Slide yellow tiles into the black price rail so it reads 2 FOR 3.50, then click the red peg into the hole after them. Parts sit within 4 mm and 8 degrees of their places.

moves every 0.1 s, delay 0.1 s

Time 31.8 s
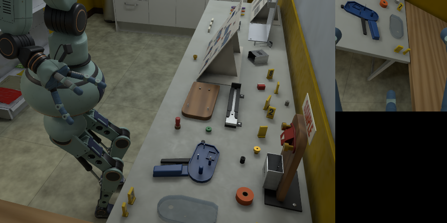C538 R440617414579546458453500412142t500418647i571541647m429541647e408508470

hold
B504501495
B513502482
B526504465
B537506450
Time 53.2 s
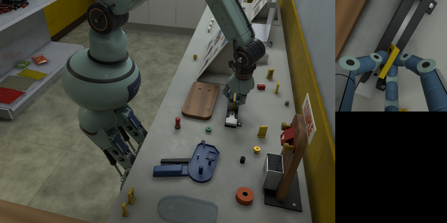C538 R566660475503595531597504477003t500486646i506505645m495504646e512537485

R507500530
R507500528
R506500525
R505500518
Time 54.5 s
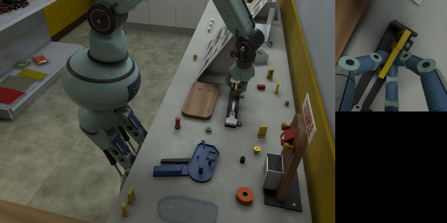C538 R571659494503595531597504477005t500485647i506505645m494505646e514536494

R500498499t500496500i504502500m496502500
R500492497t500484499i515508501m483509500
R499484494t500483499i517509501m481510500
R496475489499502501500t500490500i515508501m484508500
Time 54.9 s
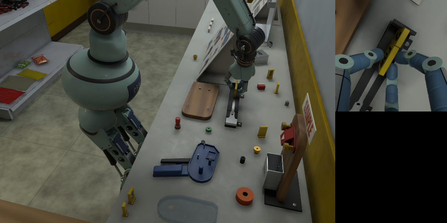C538 R571657493503595531597504477025t500475647i515510645m485510646e513535494

R492470483498506502500
R483478474496516503500
R474489466494525505500
R468495462493530506500
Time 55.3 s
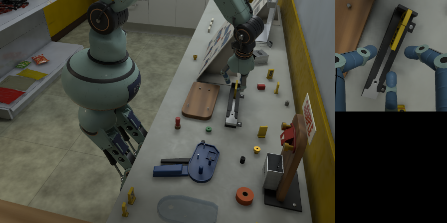C538 R565647484505596526592506461046t500469647i526516646m473516646e506528493

R467497461493532505500
R465497460493534504500
R465496460493534503500
R465496460492534502500
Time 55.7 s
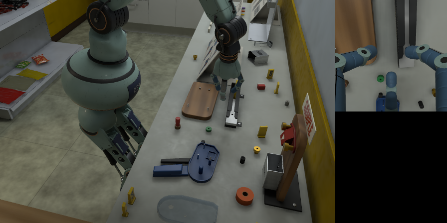C538 R551646466508599513562505422046t500469647i526516646m473516646e497521490

R466497460493534501500
R466498460493534500500
R466497460494534499500
R466498461495533499500
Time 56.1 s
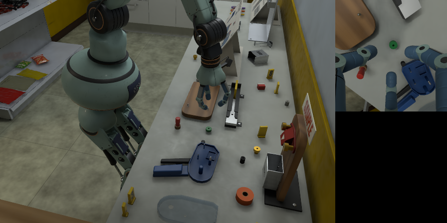C538 R536644448511599499515497401046t500469647i526516646m473516646e489516488

R466499460495533499500
R467500459496534498500
R467500459496534498500
R467501460497533499500
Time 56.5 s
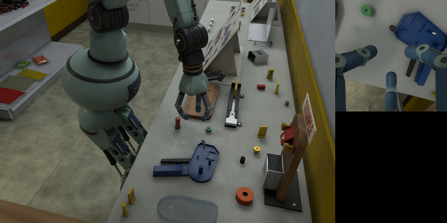C538 R521644430511599487465492407046t500469647i526516646m473516646e483515483

R467501460498533500500
R467502460498533500500
R467503459497533500500
R466503459496534500500
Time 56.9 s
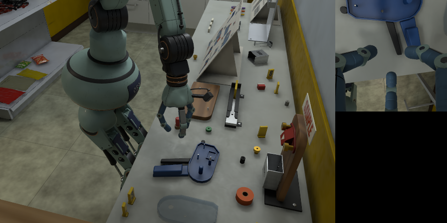C538 R507644412504598481424490436046t500469647i526516646m473516646e479517476

R467503459496534499500
R467502459495533498500
R467502458494533498500
R467503459494533498500
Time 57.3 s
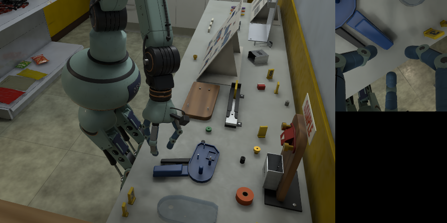C538 R492645394495597475402490481046t500469647i526516646m473516646e476521467

R469504462494531498500
R474508466494525498500
R480512473495518499500
R488515483497510500500
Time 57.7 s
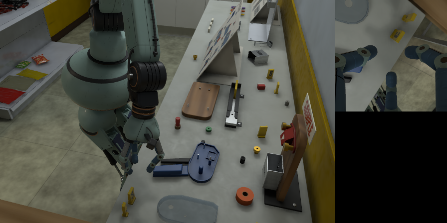C538 R478649377487595471403494525046t500469647i526516646m473516646e473529456

R494516490498504500500
R498510496
R500503499
hold
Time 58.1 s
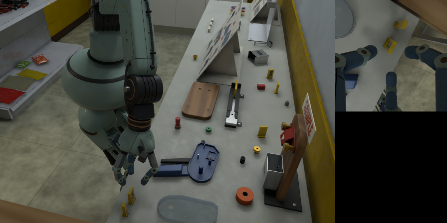C538 R477653375486594470404495529046t500469647i526516646m473516646e473532453

hold
R498507498500501500500t500505500i497497501m503498501
R496514496
R496519494500501500500t500505500i496497500m504497500
R496521493500501500500t500505500i495497500m505497500
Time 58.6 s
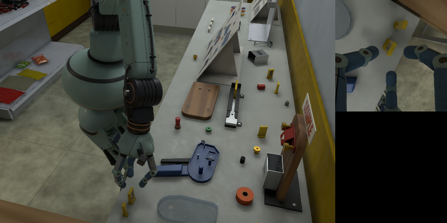C538 R476657373486594470405495530040t500473647i524514647m475515647e473535450

R497520494t500505500i495497500m505497500
R497516496t500505500i495497500m505497500
R499509497t500505500i495497500m505497500
Rt500505500i495497500m505497500
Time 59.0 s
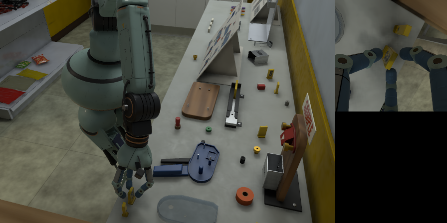C538 R474664371485595471405495531029t500478647i519511647m480512647e473540446

R500500500t500505500i495497500m505497500
Rt500505500i495497500m505497500
Rt500505500i495497500m505497500
Rt500505500i494497500m505497500
